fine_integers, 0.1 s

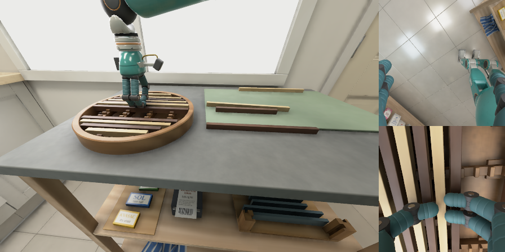R 538 -228 38, 0 0 -100, -63 77 0, 6, tips 0 -13 130, 12 11 131, -12 11 131. L 321 403 312, 0 -1 -100, 0 -100 1, 126, tips 0 75 145, 12 -74 147, -12 -74 147. Base. Head -46 33. Camera 170 -64 196, 59 -61 -54, -72 -70 0
53801,-22751,3807,10538,-29555,23,601,0,-1258,12982,1151,1054,13105,-1152,1051,13101,32056,40278,31236,31347,33,-26,12610,0,7514,14544,1151,-7408,14653,-1152,-7409,14653,0,0,0,-8004,5673

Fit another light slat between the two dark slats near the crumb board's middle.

53801,-22751,4107,10539,-29553,18,827,0,-1458,12982,1152,1254,13105,-1151,1251,13101,32056,40278,31237,31348,35,-26,12610,0,7515,14544,1152,-7410,14652,-1151,-7410,14652,1,14,0,-7989,5672
